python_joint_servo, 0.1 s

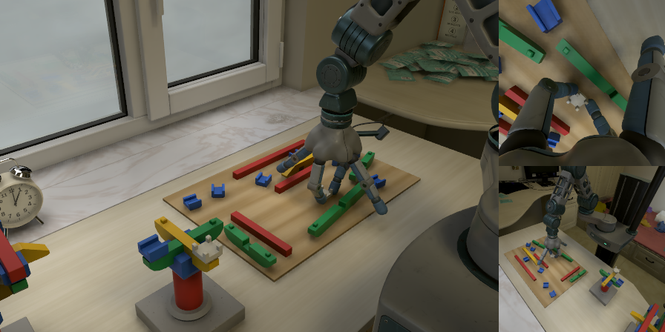R joints 64 -70 32 123 -1 24 -91, 452 -115 26, 0 1 -100, -12 99 1, 25, tips 0 -22 157, 120 0 141, 0 22 157, -120 0 141. Torso joints 589. Base. Camera -33 565 568, 63 -59 -51, -68 -73 1
arm.servo_j([1.114, -1.213, 0.562, 2.155, -0.009, 0.426, -1.593])
arm.gripper.move(0.025)
arm.move_thumb(0.000, -0.022, 0.157)
arm.move_index(0.120, 0.000, 0.141)
arm.move_middle(0.000, 0.022, 0.157)
arm.move_ring(-0.120, 0.000, 0.141)
torso.move(0.589)
base.move(0.000, 0.000, 0.000)

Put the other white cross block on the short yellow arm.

arm.servo_j([1.101, -1.225, 0.500, 2.171, -0.009, 0.471, -1.563])
arm.gripper.move(0.022)
arm.move_thumb(0.000, -0.021, 0.157)
arm.move_index(0.115, 0.000, 0.145)
arm.move_middle(0.000, 0.020, 0.156)
arm.move_ring(-0.120, 0.000, 0.142)
